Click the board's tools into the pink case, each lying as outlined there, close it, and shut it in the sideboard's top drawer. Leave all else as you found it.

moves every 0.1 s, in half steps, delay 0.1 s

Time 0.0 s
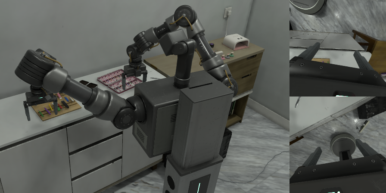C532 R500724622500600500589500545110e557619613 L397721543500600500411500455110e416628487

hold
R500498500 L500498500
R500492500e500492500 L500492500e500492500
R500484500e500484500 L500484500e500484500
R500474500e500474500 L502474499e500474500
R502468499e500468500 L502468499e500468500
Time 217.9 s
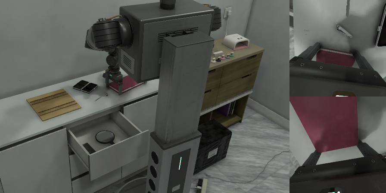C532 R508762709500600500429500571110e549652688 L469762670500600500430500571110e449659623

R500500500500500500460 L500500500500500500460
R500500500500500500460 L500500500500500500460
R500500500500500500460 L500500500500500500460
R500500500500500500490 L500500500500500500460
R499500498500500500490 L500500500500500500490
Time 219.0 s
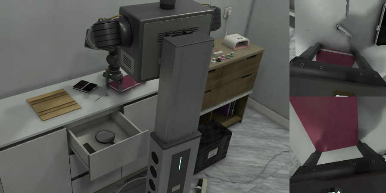C532 R508760709501600500430500571107e550651688 L469760670499600500430500571107e449658623

R494454493 L505454503
R494468493 L505468503
R494482495 L506482505
hold
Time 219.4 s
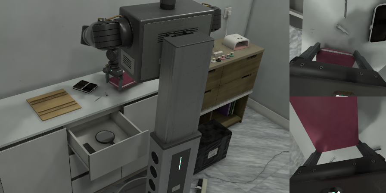C532 R508752709501600501430500571107e552644691 L468753670499600500430500571107e444654624

L506496505
hold
hold
L505496503 B500500504
B500500515
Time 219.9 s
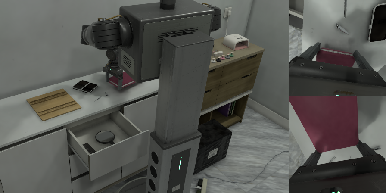C532 R508752709501600501430500571107e552644692 L468752670499600500430500571107e444654624

B500500531
R491496492 L501496502 B500500546
R489496491 B500500558
B500500566
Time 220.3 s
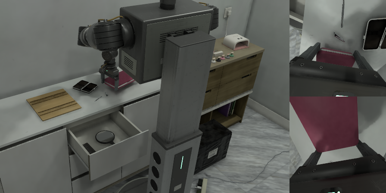C532 R496752707500600500424500565107e542644693 L460752665499600499424500566107e439654617

L502498501 B500500571
R496498493 B500500571
B500500567
B500500559
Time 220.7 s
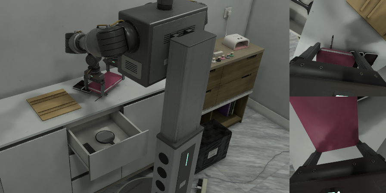C532 R466752695501600501413500549107e514644691 L439752647499600499413500549107e428654595

B500500547
L506496507 B500500532
R501498496 B500500517
R503498497 L507496510
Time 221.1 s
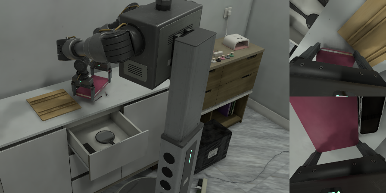C532 R447752683501600501406500535107e495644686 L427752632500600499407500536107e424654579

L507496510
hold
hold
hold
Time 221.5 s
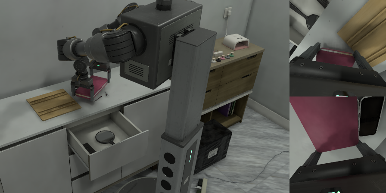C532 R447752683500600501406500535107e494644686 L428752632499600499406500535107e424654579

R503496482498502501500 L503496497502502499500
R510496472498504501500 L507496489502504499500
R522496454498510501500 L510496472502510499500
R530498434496514501500 L513496459502514499500
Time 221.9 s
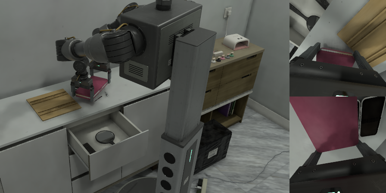C532 R448752682501600501407500536107e495644687 L428752630499600499407500537107e423654578

R534498427496514501500 L513496452502514499500
R532496432496514501500 L514496456502514499500
R529496435498512501500 L513498461501514498500
R529496437496512501500 L512498463501514498500
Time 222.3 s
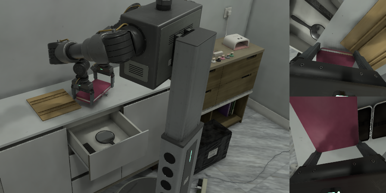C532 R454752670500600501411500545107e499645689 L429752621499600499411499546107e416654570

R529498435496514501500 L513498461501514498500
R529498431497514503500e501508498 L513496459502514499500
R529496431499514502500e496508493 L515496458502514499500
R529496431498514501500 L515496458501514498500
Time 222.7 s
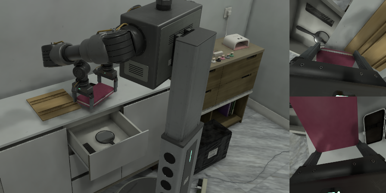C532 R461752659501600501416500554107e500648689 L431752612499600499416499554107e411654563

R527496431496514501500 L515498460499514498500
R526498434496514501500 L513498461499514498500
R527498431499514502500 L516498462501514498500
R527496431499514502500 L515498460501514498500
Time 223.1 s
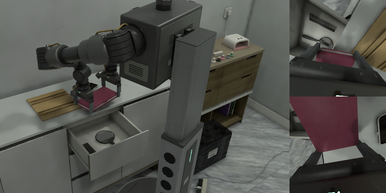C532 R467752647501600501422500562107e499651687 L433752603499600499422500562107e407654557

R527496429499514502500 L515498460501514498500
R525496430499514502500 L513498461501514498500
R525496430499514502500 L514498462499514498500e487494479
R524498432497512503500 L516498462499514498500
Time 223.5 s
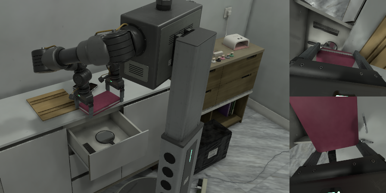C532 R473752634501600501429500570107e497655683 L435752594499600500429499570107e404655550

R522500435497512503500e481518466 L514500464499514498500
R524504434499512502500 L517506466499514498500
R522506435499512502500 L517508466501514498500
R521514437499512502500e479520456 L515514466501512498500
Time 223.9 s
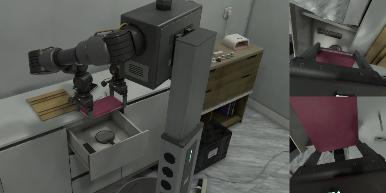C532 R479753623501600500436500577107e494660676 L437752587499600500436500577107e403654546

R511544455e491530463 L512544478501510498500
R505578474499504502500e512546469 L508578491
R500600487 L508602500
R496602495 L506604507
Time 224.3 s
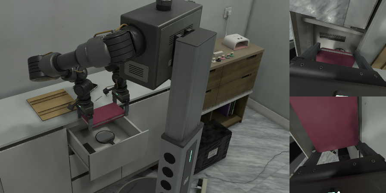C532 R483761614501600500441501581107e493667669 L438761581499600500441500581107e404660542

R496602495 L507604504e540560509
R496600493 L506600505
R496596493e517546459 L506596505
R494586495 L506586507
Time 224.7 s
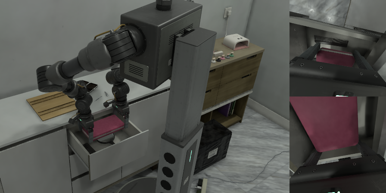C532 R483783614501600500441501581106e499678663 L438783581500600500441500581107e411672542

R494570495 L506572505
R496554495 L508556506
R494538495 L506538505
R494526495 L506526505
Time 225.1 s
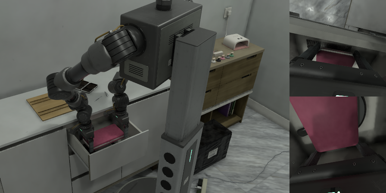C532 R483798614501600500441501581106e502685656 L438798581500600500441500581107e420681544

R494516495 L506518505
R496512495501500502510 L507512504500498500510
R499504496 L502506501
R502500499 L500502500
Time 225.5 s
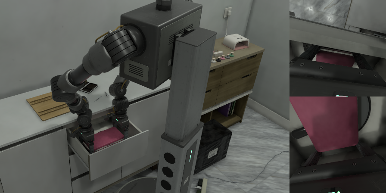C532 R483802614501600500441500580106e503688653 L438802581499600500441500581107e423684545

R505498503 L495498497
R509498508 L492498494
R511492507 L489490493
R508480506 L490480495
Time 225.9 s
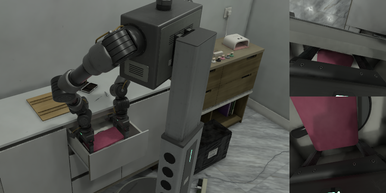C532 R484802614500600500441500581110e504688654 L437803580499600500441500581110e423684544

R505460503 L493458498e469470493
R501438502500500500460 L499438498500500500460e458460492
R501414502500500500460 L500414500500500500460
R500400500499500498460 L502400499499500498460
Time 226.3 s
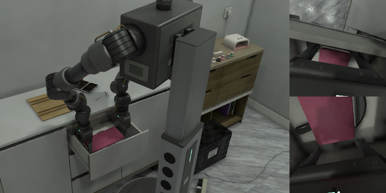C532 R485795615500600500441500581110e503684660 L436795580499600500441499581110e417679543

R500392500499500498460 L500392500499500498460
R500392500500500500460 L500392500500500500460e457438494
R500404500500500500464 L500404500498502501461
R500420500e473456514 L500420500
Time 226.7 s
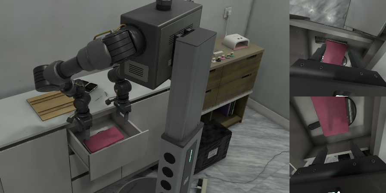C532 R485774615500600500441500581061e500676669 L436774580500600501441499581068e407667539

R500446500 L500446500
R500466500 L500466500
R500484500 L502484499
hold
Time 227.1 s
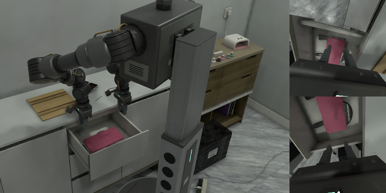C532 R485762615500600499441500581040e496669671 L436762580499600500441500581040e403660540

hold
hold
hold
L507502489500498500460
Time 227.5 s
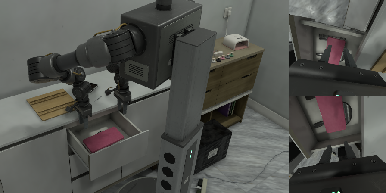C532 R485761615500600500441500581040e496668671 L436761580500600500441500581040e403659540

L515502479502498499500
L528504460502500501500
L538506445
L550508431502500501500
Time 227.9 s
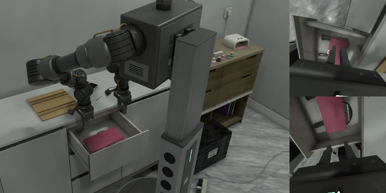C532 R485761615500600500441500581040e496668671 L440762574499600501441499581007e403661537

L554508423503500503500e504526457
L557510420503500503500e504526457
L557510420503500503500
L556508421502500501500
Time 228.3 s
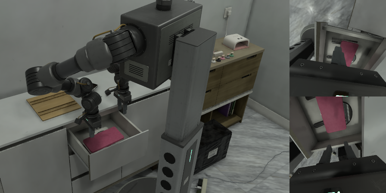C532 R485761615500600500441500581040e496669671 L451764559497600503441496581000e404666529

L555510419502500501500
L552520424504500501500
L549536433
L530558460502500501500e535542423
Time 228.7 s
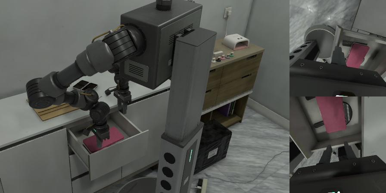C532 R485761615500600500441500581040e496668671 L462767544496600505441494580000e407673517

L506572492503500503500e531536451
L474556533506500505500e516516489
L453526566511500507500e496496522
L440504585513500509500e487486533
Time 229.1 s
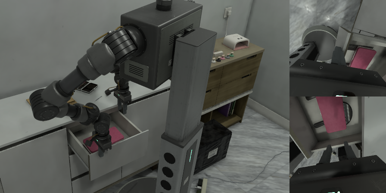C532 R485761615500600500441500581040e496668671 L462778544494600507441491580000e413680507

L435502590513500509500e486488538
L435502590512500507500e488488537
L437500588512500507500e491488538
L437500588511500509500e493488540
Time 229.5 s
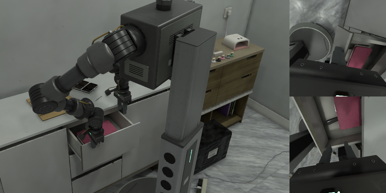C532 R485761615500600500441500581040e496669671 L449779561489598515442481579000e410677514

L439500587511500509500e495490539
L439498587511500509500e495490539
L440498585513500509500e497490539
L445498575511500507500e498492534
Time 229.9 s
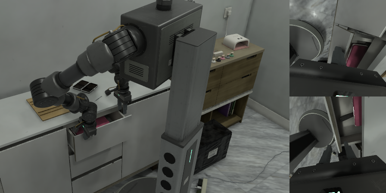C532 R485761615500600500441500581040e496669671 L437779577483596522443472578000e409675522

L456498561508500506500e500494529
L466498546506500505500e501496525
L475498535
L480498529
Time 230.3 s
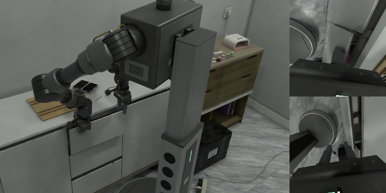C532 R485761615500600500441500581040e496668671 L429779589480594527444466576000e409674528

L481498527
L484498524
L485498521
L491498513
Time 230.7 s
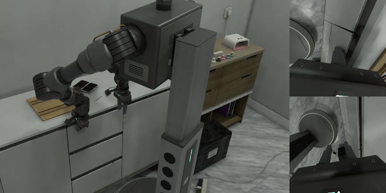C532 R485761615500600500441500581040e496668671 L425779593480594527444467576000e410674532

L493498511502500501540
L497496505502500501540
L501492498502500501540
L509484489503498503540
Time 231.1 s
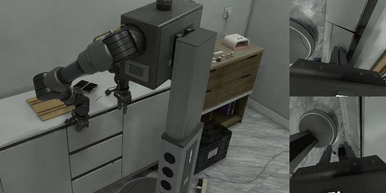C532 R485761615500600500441500581040e496668671 L426780592481595526444468577011e410674532

L513472481506498505532
L522460470
L532460459e482486462
L540474446
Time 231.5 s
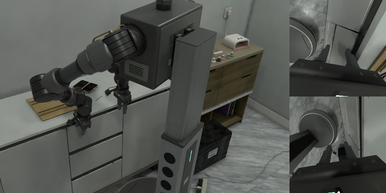C532 R485761615500600500441500581040e496668671 L430775587480594527444466576050e408673527

L534480452
L525486463500500500500
L516492476
L507496489
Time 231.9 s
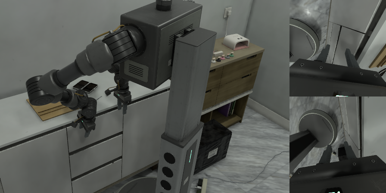C532 R485761615500600500441500581040e496669671 L436771578479594528444465576050e407672520

R500500500 L503498497
hold
hold
hold
